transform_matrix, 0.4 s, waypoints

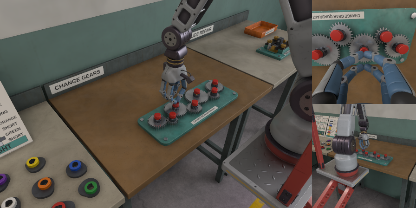R 672 115 69, 0 1 -100, -1 100 1, 0, tips 19 -6 145, 18 7 145, -18 7 145, -18 -7 145. Base. Camera 168 626 608, 60 -50 -62, -65 -76 0
matrix: -1.000 -0.010 0.000 0.672 -0.010 1.000 0.006 0.115 0.000 0.006 -1.000 0.069; gripper: 0.000; thumb: 0.019 -0.006 0.145; index: 0.018 0.007 0.145; middle: -0.018 0.007 0.145; ring: -0.018 -0.007 0.145
base: 0.000 0.000 0.000

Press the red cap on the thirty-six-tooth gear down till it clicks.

matrix: -1.000 -0.010 0.004 0.671 -0.010 1.000 0.006 0.115 -0.005 0.006 -1.000 0.064; thumb: 0.019 -0.008 0.146; index: 0.018 0.006 0.145; middle: -0.018 0.005 0.144; ring: -0.018 -0.005 0.144
